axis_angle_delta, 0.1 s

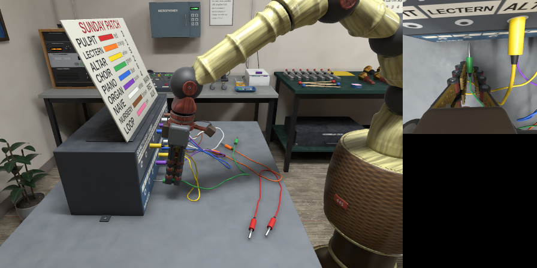R 788 -73 65, 16 -5 -99, -34 -94 0, 12. Base. Camera 894 553 494, -27 -87 -42, -95 30 -1

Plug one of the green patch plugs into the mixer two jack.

position: 0.1 0.0 0.0; rotation: -0.38 -0.19 0.90 0.5; gripper: 0.0
base: 0.0 0.0 0.0
